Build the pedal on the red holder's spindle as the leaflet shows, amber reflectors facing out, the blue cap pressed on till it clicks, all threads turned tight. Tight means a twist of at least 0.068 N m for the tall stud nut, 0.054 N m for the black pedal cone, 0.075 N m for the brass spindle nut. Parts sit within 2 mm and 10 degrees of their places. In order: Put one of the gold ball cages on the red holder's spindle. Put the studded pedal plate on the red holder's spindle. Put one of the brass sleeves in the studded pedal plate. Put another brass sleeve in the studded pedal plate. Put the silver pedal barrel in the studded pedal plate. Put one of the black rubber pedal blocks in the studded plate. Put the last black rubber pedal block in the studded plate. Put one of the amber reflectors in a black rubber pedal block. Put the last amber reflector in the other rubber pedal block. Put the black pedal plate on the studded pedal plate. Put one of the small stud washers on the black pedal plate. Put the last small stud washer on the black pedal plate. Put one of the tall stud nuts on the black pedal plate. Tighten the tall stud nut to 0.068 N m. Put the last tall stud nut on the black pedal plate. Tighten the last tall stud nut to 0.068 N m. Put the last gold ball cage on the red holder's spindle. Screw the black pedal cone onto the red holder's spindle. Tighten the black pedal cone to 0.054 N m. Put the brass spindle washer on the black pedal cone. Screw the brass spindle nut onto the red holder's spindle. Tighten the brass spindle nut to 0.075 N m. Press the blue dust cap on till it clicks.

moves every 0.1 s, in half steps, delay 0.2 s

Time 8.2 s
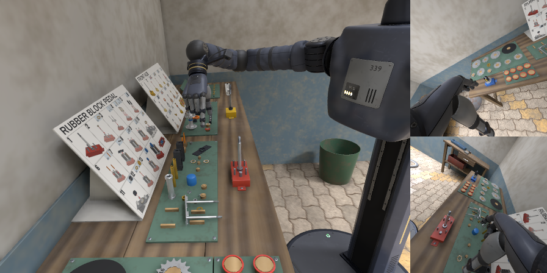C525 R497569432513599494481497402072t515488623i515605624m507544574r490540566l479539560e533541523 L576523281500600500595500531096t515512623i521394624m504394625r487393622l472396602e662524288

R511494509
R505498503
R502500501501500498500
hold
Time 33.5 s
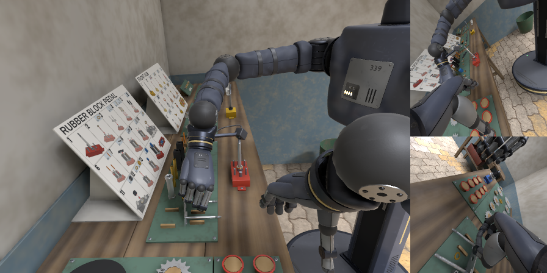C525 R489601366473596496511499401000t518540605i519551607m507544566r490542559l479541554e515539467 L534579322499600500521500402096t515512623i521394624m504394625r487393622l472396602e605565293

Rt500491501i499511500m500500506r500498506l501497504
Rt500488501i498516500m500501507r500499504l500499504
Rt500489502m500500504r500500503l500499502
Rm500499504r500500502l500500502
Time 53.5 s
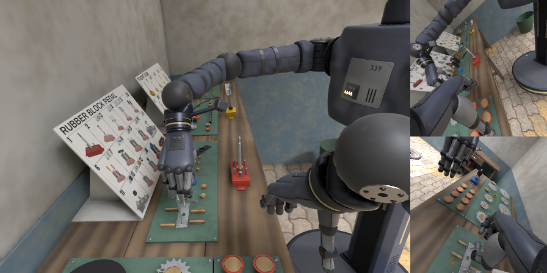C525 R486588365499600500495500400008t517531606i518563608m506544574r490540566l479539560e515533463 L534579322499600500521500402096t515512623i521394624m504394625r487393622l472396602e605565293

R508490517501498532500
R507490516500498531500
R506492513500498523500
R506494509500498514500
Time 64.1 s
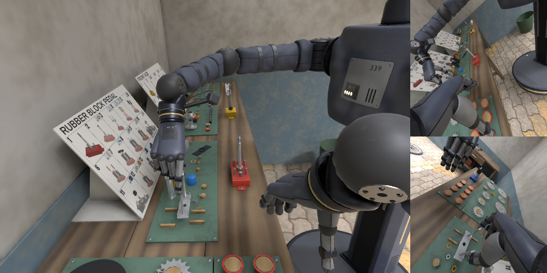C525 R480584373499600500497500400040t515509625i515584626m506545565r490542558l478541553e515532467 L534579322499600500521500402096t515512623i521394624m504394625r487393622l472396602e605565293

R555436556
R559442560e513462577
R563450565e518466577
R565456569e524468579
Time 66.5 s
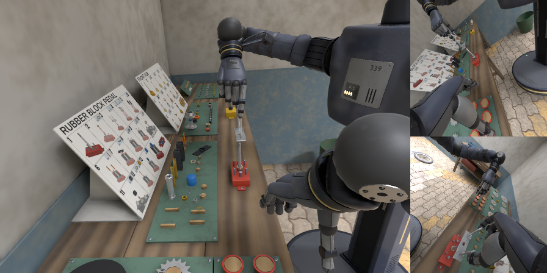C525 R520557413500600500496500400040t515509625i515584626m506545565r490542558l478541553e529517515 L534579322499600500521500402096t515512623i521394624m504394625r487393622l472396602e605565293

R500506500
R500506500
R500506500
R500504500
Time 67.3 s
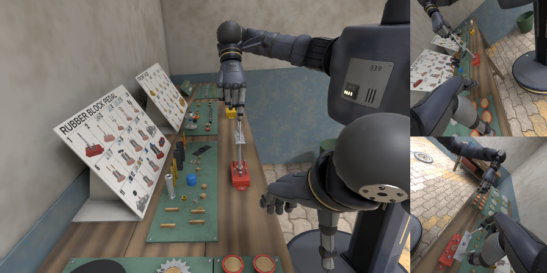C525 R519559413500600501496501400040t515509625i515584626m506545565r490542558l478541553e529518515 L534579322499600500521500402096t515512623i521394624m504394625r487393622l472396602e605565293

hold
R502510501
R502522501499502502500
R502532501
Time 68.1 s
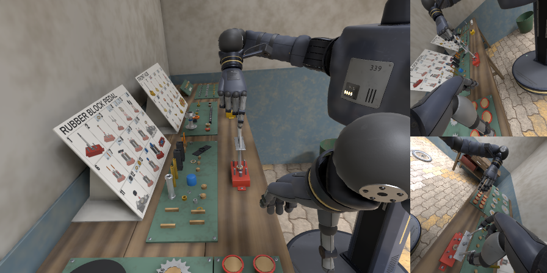C525 R520566413500600500495500400040t515509625i515584626m506545565r490542558l478541553e529520516 L534579323499600500521500402096t515512623i521394624m504394625r487393622l472396602e605565293

R500556500
R503538499
R503524499
R500516500
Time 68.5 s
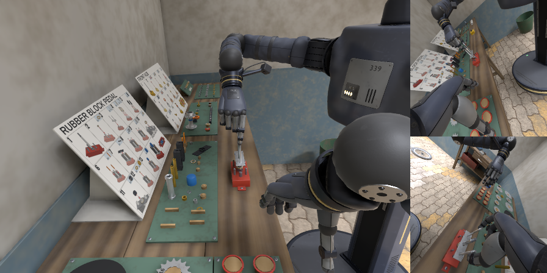C525 R519580413500600500495500400040t515509625i515584626m506545565r490542558l478541553e528526516 L534579322499600500521500402096t515512623i521394624m504394625r487393622l472396602e605565293

R499514502
R500508500
R500502500
hold
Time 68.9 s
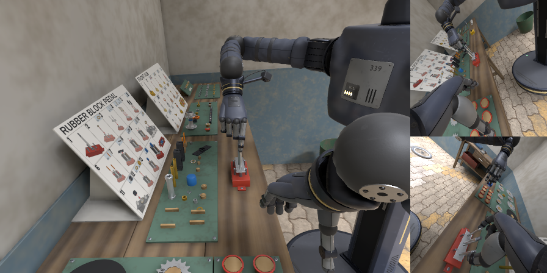C525 R520584413500600500495500400040t515509625i515584626m506545565r490542558l478541553e528527516 L534579322499600500521500402096t515512623i521394624m504394625r487393622l472396602e605565293

hold
Rt500503500i500497500
Rt500501500i500499500
Rt500498500i500502500
Rt500497500i500503500
Rt500496500i500504500
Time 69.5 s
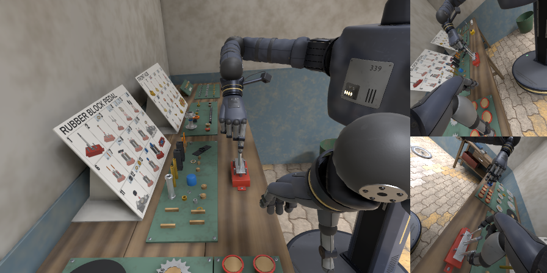C525 R520584413500600500495500400041t515509625i515584626m506545565r490542558l478541553e528527516 L534579322499600500521500402096t515512623i521394624m504394625r487393622l472396602e605565293

Rt500496500i500504500
Ri500503500m500499504r500500502l500499502
Ri500502500m500500506r500501504l500499504
Rt500499500m500500506r500498506
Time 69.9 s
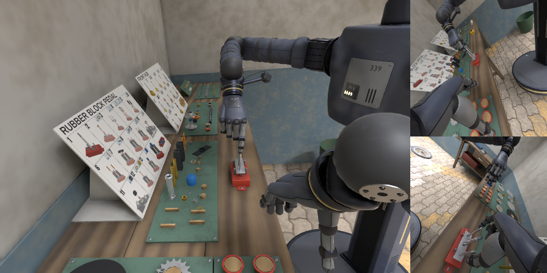C525 R520584413500600500495500400047t515505625i515589626m506545565r490542558l478541553e528527516 L534579322499600500521500402096t515512623i521394624m504394625r487393622l472396602e605565293

Rm500500505l500500503
Rr500500502
Rr500500502l500500502
Rm500500501
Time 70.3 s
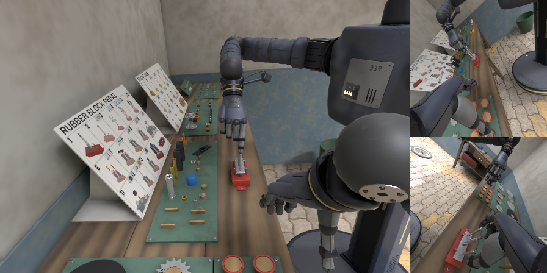C525 R520584413500600500495500400049t515503625i515590626m506544573r490541564l478540557e528527516 L534579322499600500521500402096t515512623i521394624m504394625r487393622l472396602e605565293

R500494500
R500482500r500499501l501499501
R500464500
R500446500
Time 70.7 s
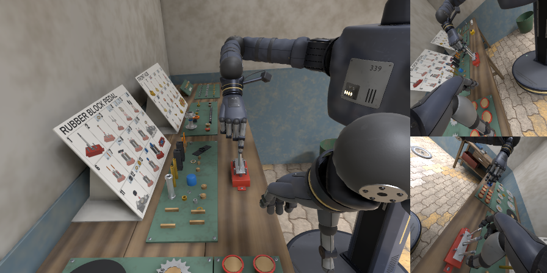C525 R519582413499600500495500400049t515503625i515590626m506544574r490541566l478540559e528526516 L534579322499600500521500402096t515512623i521394624m504394625r487393622l472396602e605565293

R493450500500504500500t500507500i500493500
R478472501500510500500t500511500i500489500
R462496500500516500500i500490500
R446510499500524500500t500510500i500489500e497492493
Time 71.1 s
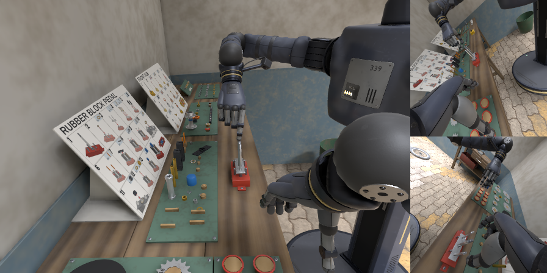C525 R518573413499600500492500400044t515506625i515587626m506544574r490540566l479539560e529524516 L534579322499600500521500402096t515512623i521394624m504394625r487393622l472396602e605565293

R434518499500530500500t500509500i500488500
R427520499500532500500t500509500i500487500
R425522500500534500500t500509500i500493500
R423522499500534500500t500500499i500497499
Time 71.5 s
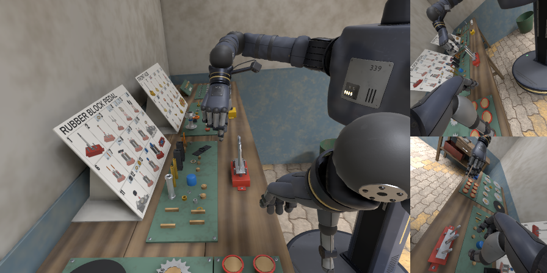C525 R506575413500600500474500404024t515519625i515572626m506544574r490540566l479539560e528523515 L534579322499600500521500402096t515512623i521394624m504394625r487393622l472396602e605565293

R423522499499534502500t501509498i502488497m500500499r500500499l500500499
R425522500501534503500t500503500i500497500m499500500r500500499l500501500
R425520500502534501500r499500500l500501500e486498473
R425520500500534500500t500501501i499504501m500500501r500500501l500500501e486498470
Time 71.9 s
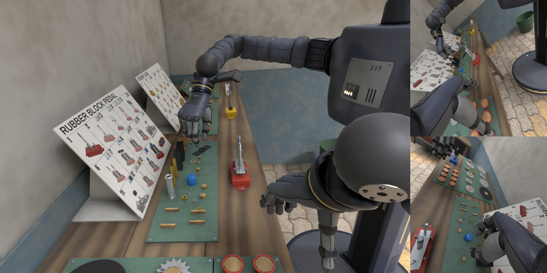C525 R487581413500600500447500415010t515527624i516561624m506544574r490540566l479539559e525525509 L534579323499600500521500402096t515512623i521394624m504394625r487393622l472396602e605565293

R432518500499530502500t501510497i501491497m500500499r500500499l500500499
R446516499499524502500t500502500i500501500m501500500r501500500l500499500
R464516501499516502500
R480520502500510500500m500500501r500500501
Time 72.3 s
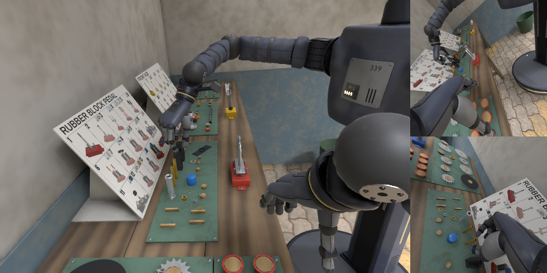C525 R473585413500600500431500427005t516532623i516559624m506544574r490540566l478539559e522525504 L534579322499600500521500402096t515512623i521394624m504394625r487393622l472396602e605565293

R493516500
R498508499
R500502500501500503500
hold
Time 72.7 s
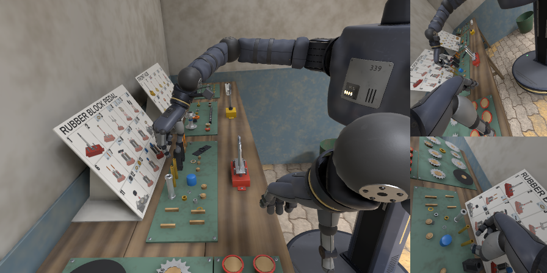C525 R469588413501600500427501432010t515529624i516564625m506544574r490540566l478539560e521527502 L534579322499600500521500402096t515512623i521394624m504394625r487393622l472396602e605565293

hold
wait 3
R500508500
R500518500
R501526498
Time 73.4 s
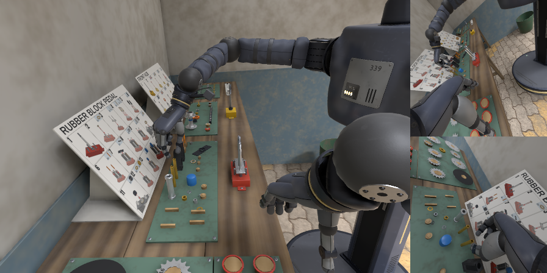C525 R469588413500600500427500432010t515529624i516564625m506544574r490540566l478539560e521527502 L534579322499600500521500402096t515512623i521394624m504394625r487393622l472396602e605565293

R500526500
R502522501
R502514501
R500506500
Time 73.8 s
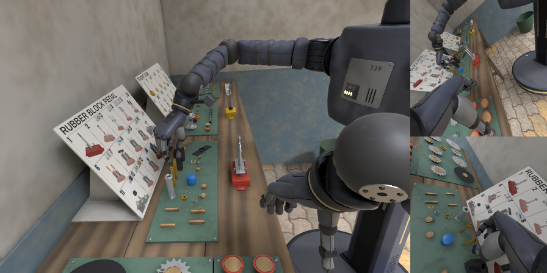C525 R469593413500600500427500432010t515529624i516564625m506544574r490540566l478539560e521529501 L534579322499600500521500402096t515512623i521394624m504394625r487393622l472396602e605565293

R500502500
hold
Rt500505500i500496500
Rt500506500
Ri500495500
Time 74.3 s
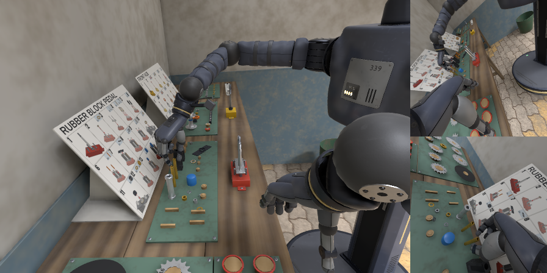C525 R469595413500600500427500432010t515529624i516564625m506544574r490540566l478539560e521530501 L534579322499600500521500402096t515512623i521394624m504394625r487393622l472396602e605565293

Rt500505500i500495500
Rt500505500i501495500
Rt500505500i501495500
Rt500502499i501497499
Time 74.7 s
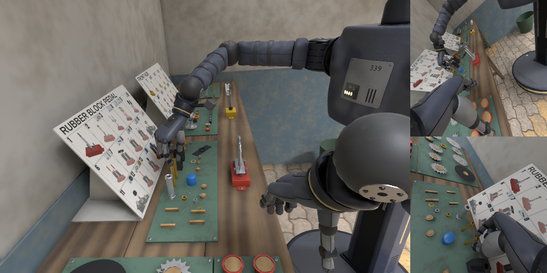C525 R470595413500600500427500432001t515536625i516559626m506544574r490540566l478539560e521530501 L534579322499600500521500402096t515512623i521394624m504394625r487393622l472396602e605565293

Rt500506497i501493497m500500497r500500498l501501498
Rr500500497
Rt501509498i501492498m500500497l501501497
Rm500500497r500500497
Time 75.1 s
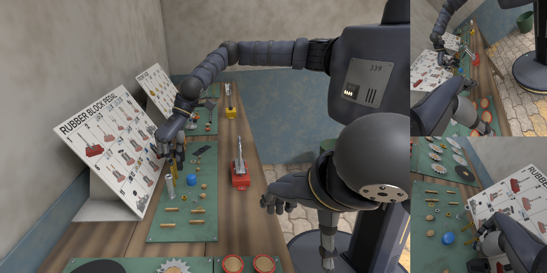C525 R469595413500600500427500432000t515536624i516557625m506544573r490540565l479539559e521530501 L534579322499600500521500402096t515512623i521394624m504394625r487393622l472396602e605565293

Rt501508498m500500497r500500497l500500498
Rm500500497r500500497l500500498
R500498500
R500490500m500500497r500501498l500501498
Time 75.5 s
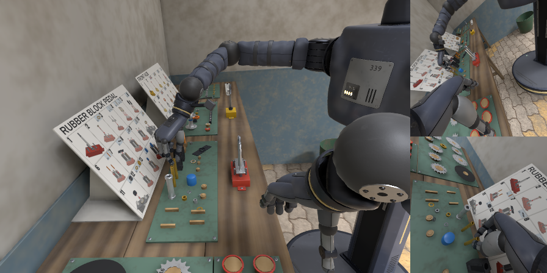C525 R470595413500600500427500432000t515537625i516557626m506544570r490540562l479540556e521530501 L534579322499600500521500402096t515512623i521394624m504394625r487393622l472396602e605565293

R500482500
R500474500e502480501
R502468501t502508498m500500499r499501499l500500499
R506468501
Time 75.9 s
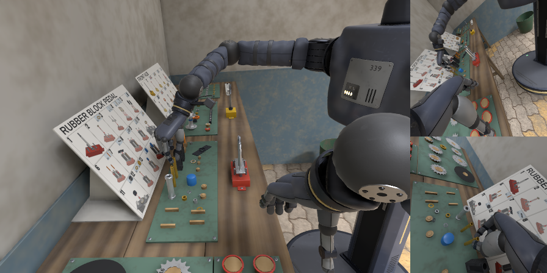C525 R469593413500600500427500432000t515537624i516557626m506544567r490541560l479541554e521530501 L534579322499600500521500402096t515512623i521394624m504394625r487393622l472396602e605565293

R511470502
R528468504500502500500
R550464507
R571458511500504500500
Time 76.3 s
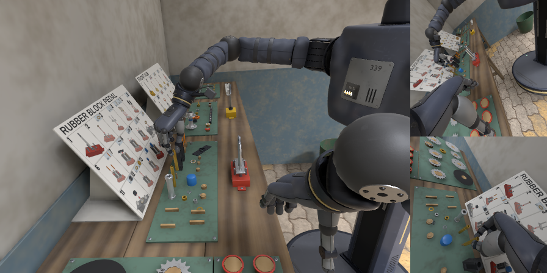C525 R471586413500600500426500432000t516537625i516557626m506544566r490541559l478541553e522525504 L534579322499600500521500402096t515512623i521394624m504394625r487393622l472396602e605565293

R584454513
R589452513501504498500e520472532
R589452513501506498500e521468527
R589454513e520472524
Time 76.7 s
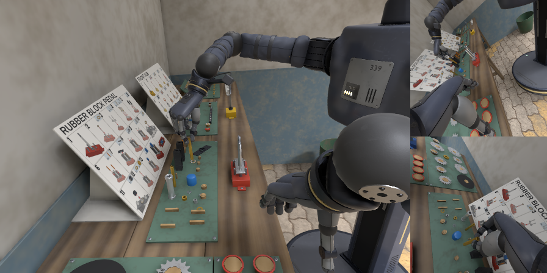C525 R485578415499600500425499434000t516537625i516557626m506544566r490541559l478541553e525522509 L534579322499600500521500402096t515512623i521394624m504394625r487393622l472396602e605565293

R589454513501504498500e518476521
R586454514501504498500e517474515
R581458513501504498500e515474514
R565470510e510478506
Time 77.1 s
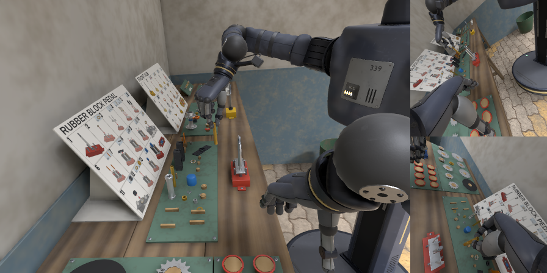C525 R506566418499600500422499437000t516537625i516557626m506544566r490541559l478541553e530514516 L534579322499600500521500402096t515512623i521394624m504394625r487393622l472396602e605565293

R545484507501502498500
R524502503
R512512500
R503512499
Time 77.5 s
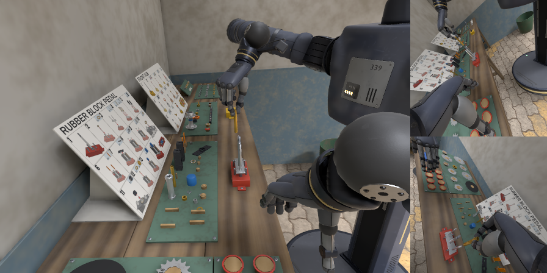C525 R518561420499600500421500439000t516537625i516557626m506544566r490541559l478541553e532511517 L534579322499600500521500402096t515512623i521394624m504394625r487393622l472396602e605565293

hold
hold
hold
hold
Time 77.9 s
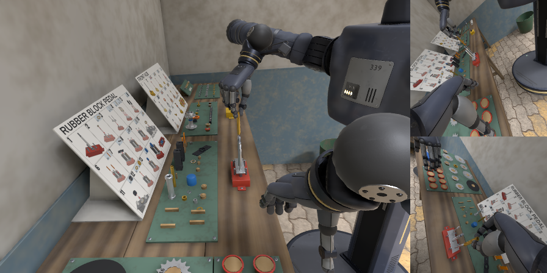C525 R520563420500600500421500439000t516537625i516557626m506544566r490541559l478541553e532512517 L534579323499600500521500402096t515512623i521394624m504394625r487393622l472396602e605565293

hold
hold
R498500499
R497500498
R498502499
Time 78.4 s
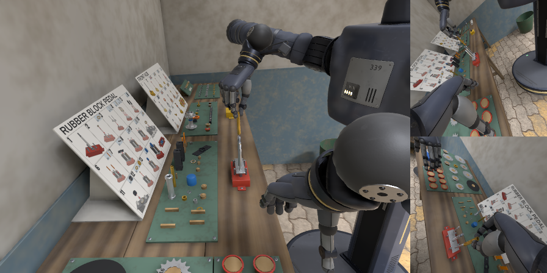C525 R520563420500600500421500439000t516537625i516557626m506544566r490541559l478541553e532512516 L534579322499600500521500402096t515512623i521394624m504394625r487393622l472396602e605565293

R500504500
R500506500
R500506500
R500506500
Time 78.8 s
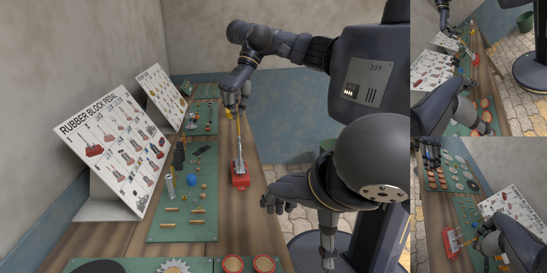C525 R519564420500600500421500439000t516537625i516557626m506544566r490541559l478541553e531513516 L534579322499600500521500402096t515512623i521394624m504394625r487393622l472396602e605565293

R500506500
hold
hold
hold
